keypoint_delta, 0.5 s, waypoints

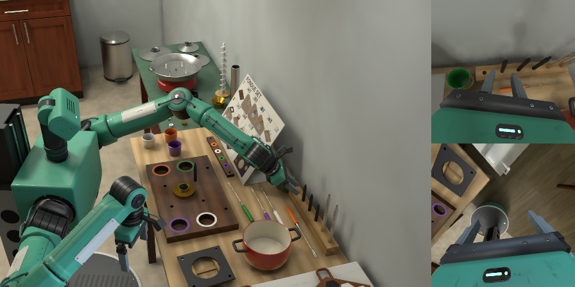R -205 1053 960, 0 100 0, -29 0 -96, 110. L 309 1205 1413, 71 71 2, 2 0 -100, 36. Base. Camera 1309, 1 58 81, 100 -2 0

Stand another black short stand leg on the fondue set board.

R500500499 L536518501500500498500500498
